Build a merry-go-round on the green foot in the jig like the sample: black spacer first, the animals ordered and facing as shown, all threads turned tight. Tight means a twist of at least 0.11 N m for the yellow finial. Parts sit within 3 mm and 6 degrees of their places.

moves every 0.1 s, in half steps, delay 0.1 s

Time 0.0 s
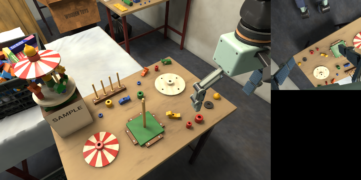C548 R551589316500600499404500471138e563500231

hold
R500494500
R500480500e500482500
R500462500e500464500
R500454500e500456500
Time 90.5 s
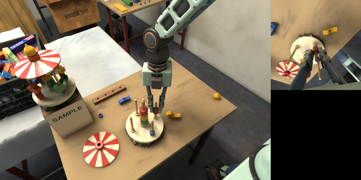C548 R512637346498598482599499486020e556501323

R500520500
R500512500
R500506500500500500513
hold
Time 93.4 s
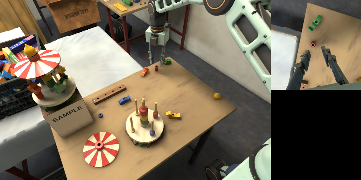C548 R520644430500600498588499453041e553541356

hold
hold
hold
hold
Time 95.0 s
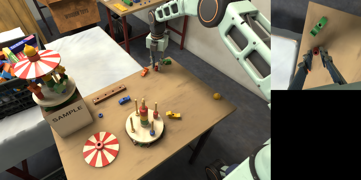C548 R520655430500600499588499453020e552547358

hold
hold
R499484498500500500490
R496468493
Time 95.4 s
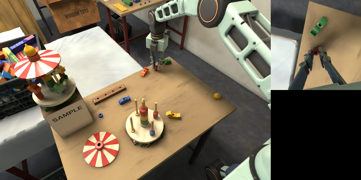C548 R520654430500600499588499453020e552546358

R489450476
R479440457500502500500e488434466
R470436437500504500500
R468442422499506498500
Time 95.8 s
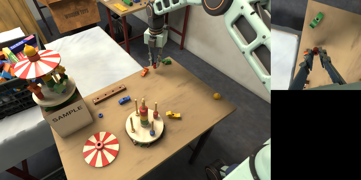C548 R516641422500600500588500452020e550532351

R467448415497508499500
R464452410497510499500
R464456410497512499500
R465458407497512499500
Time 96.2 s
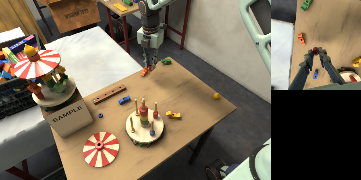C548 R509631403501600500584499446020e548516338

R465460407498512501500
R467464406498514501500
R467466406497514499500
R466468405497514499500
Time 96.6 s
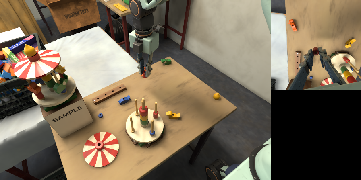C548 R501622380500600499577499437020e548506325

R466468402499514498500
R466470402500512500500
R468474401498510501500
R469476403497510499500
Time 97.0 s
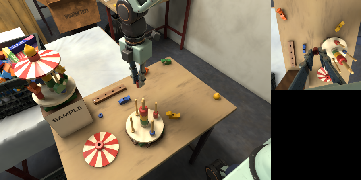C548 R495616361500600500572500431020e549498311

R471480402497510499500
R473484401499508498500
R477490405500506500500
R483498416
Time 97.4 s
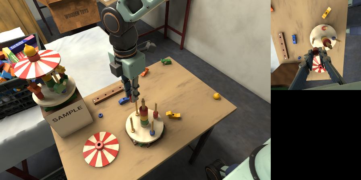C548 R489613340501600500568499426020e551494301

R491510439498502501500
R496516463
R498512485
hold
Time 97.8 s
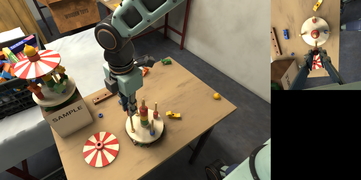C548 R488615331501600499567499426020e551493298

hold
R500510500
R500520500
R500526500
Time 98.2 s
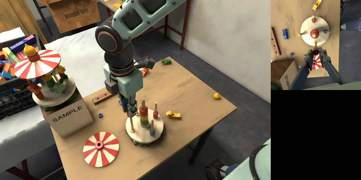C548 R488618331501600499567499426020e550493299

R500530500
R502540499e477512508
R500552500e470516512
R500562500e467522518
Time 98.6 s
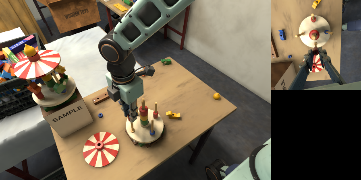C548 R488626331501600499567499426020e545496301

R501568502500500500500e464526522
R500562500
R499550498
R500532500
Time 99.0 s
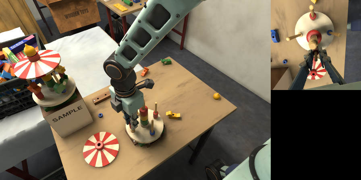C548 R488639331501600499567498426020e538501305

R500520500
R500512500
R500506500500500500513
hold
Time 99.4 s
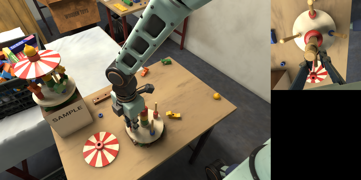C548 R488642331501600499567499426021e536503307

hold
hold
hold
hold
R500482500
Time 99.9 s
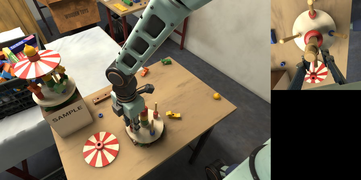C548 R488642331501600499567499426033e536503307

R500462500
R500434500
R500418500
R500416500
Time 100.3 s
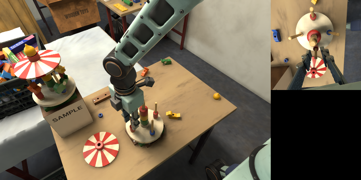C548 R488629331501600499567499426033e543497302

R496424502
R482448512498500501500
R463472525498502501508
R443504538496504502500
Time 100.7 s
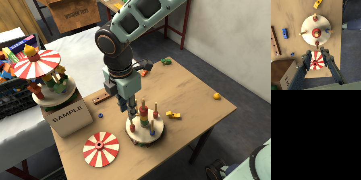C548 R484617333500600499566499425035e547495301

R427524550494508506500
R421542555493512508500
R419552556492514511500
R422558552493514513500
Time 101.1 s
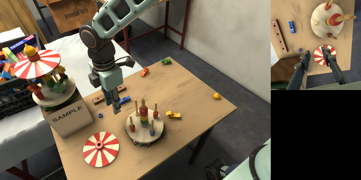C548 R465627346494600493559498420041e535506312

R424562553493512513500e450568550
R430564548495510512500
R438564541498508508500
R458554528499506507500
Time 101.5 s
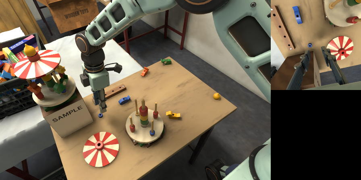C548 R453638354488599489554498416041e524521322

R475542516
R490520508
R496506502
hold
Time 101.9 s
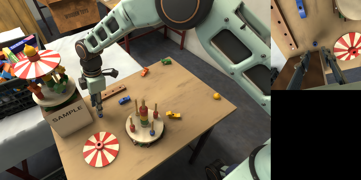C548 R449644357486598490553499415041e522526325

hold
R500512500
R500526500
R500542500
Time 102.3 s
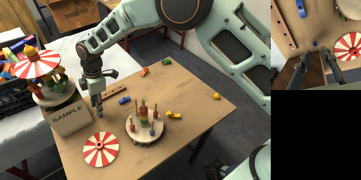C548 R449647356486598490553499415041e521528325

R501548502
R501544502
R500532500
R500520500
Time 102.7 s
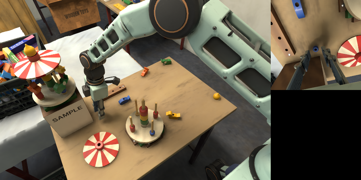C548 R450656357486598490553499415041e519533327

R500512500500500500473
hold
R500504500
hold
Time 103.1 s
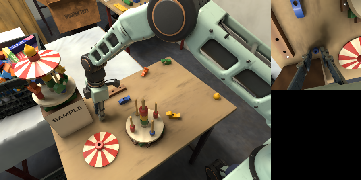C548 R450657357486598490553499415020e518534328

hold
hold
hold
R504486498500500500490
R508468498500498500500
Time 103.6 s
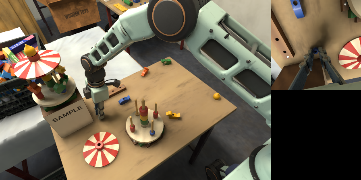C548 R450657356486598490553499415020e519533327

R525446495500492500500
R544436494500484500500
R557432491500474500500
R560436489499466498500
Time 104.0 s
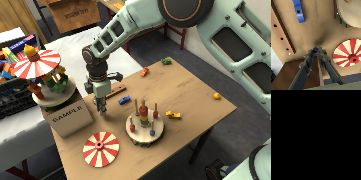C548 R456645355486598489560500420020e527521326

R559442490499464498500
R559446490499462498500
R559448490499462498500
R559450490499462498500
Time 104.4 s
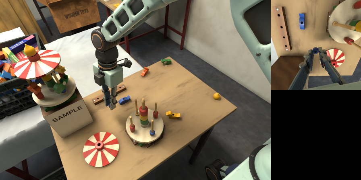C548 R469633353489598486580500439020e539511325

R563448490499462498500
R568448490499464498500e545460478
R569452489499472498500
R565462489499480498500
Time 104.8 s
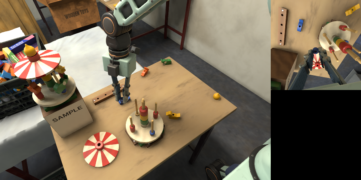C548 R483622352494598484593500463020e549502320

R551480493
R531496494497496499500
R512504498
R503502501
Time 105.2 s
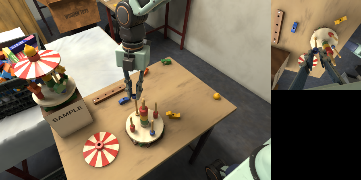C548 R493618350495598482595499470020e554499318

hold
hold
R500510500
R498520501502500499500
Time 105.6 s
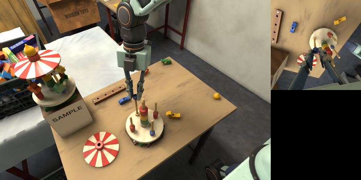C548 R493619350495598482595499470020e554500318

R498526501
R500528500
R500540500
R500552500
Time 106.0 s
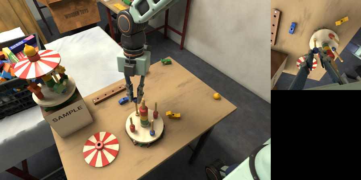C548 R493625350496598483595499470020e551502321

R500564500
R500568500
R500562500
R500550500
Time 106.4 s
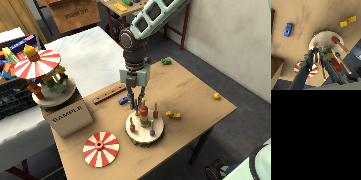C548 R493639350496598482595498470020e547508327

R500534500
R500520500
R500510500
R502506499500500500513
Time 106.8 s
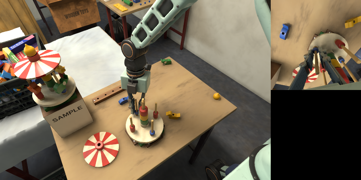C548 R493645350496598483595499470020e545510329

hold
R500500500
hold
hold
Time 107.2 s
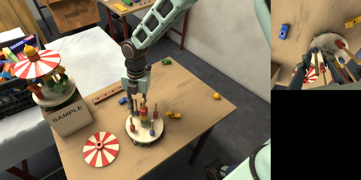C548 R493645350496598483595499470033e545511329

hold
R500488500
R501476502
R504476507
R508484518
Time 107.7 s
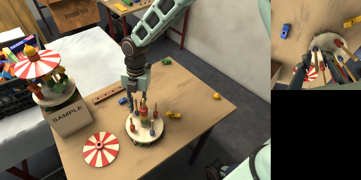C548 R493641351496598483595499470033e547509328

R517494539500504500500
R528498560500508500505
R540500581502516499500
R544500592504524500500
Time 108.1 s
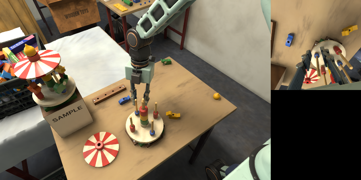C548 R499640363495599484593499464038e550510332

R545502594505532497500e512514521
R543502590505536497500e506514519
R539502588505536497500e505514518
R538502582505536497500
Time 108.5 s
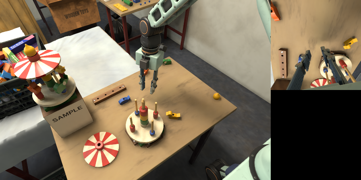C548 R508641382493599488581499442038e552513337

R537504575505538497500
R535502572506538494500
R532502571506536494500
R532502571504536495500
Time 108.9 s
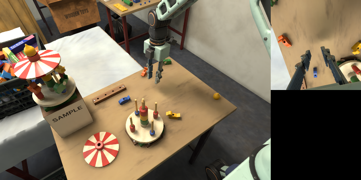C548 R515641398494600494562499422038e553518341

R536504574504538495500
R537504575504538495500
R536504578504536495500
R539504583503536494500
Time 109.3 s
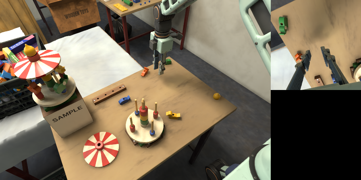C548 R523642415496600497538499407038e552525347

R543506590502534495500
R546506596503532496500
R545508589503524496500
R538506582503516496500
